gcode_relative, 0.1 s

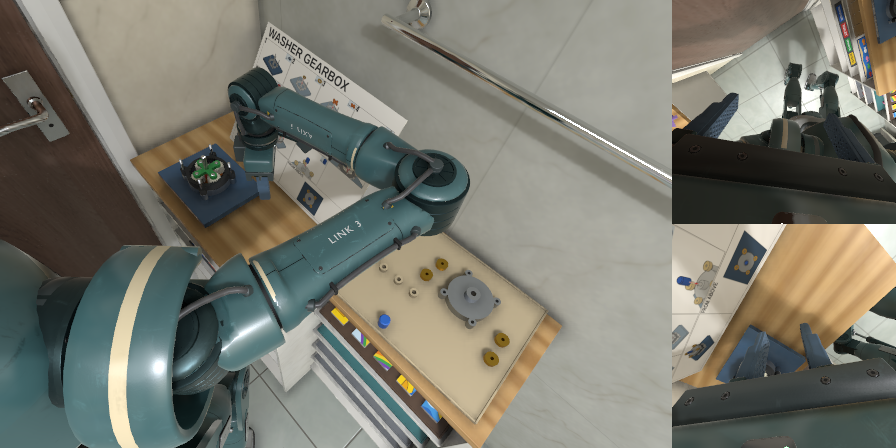R 419 -256 129, 1 0 -100, -100 -3 -1, 41. L 241 243 453, 0 0 -100, 0 -100 0, 110. Base. Camera -56 -344 679, 57 -7 -82, -2 -100 8

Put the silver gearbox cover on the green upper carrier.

T1 G91 G1 X-12.8 Y-19.2 Z-2.1 A0.2 B-0.1 C0.8 S40.8
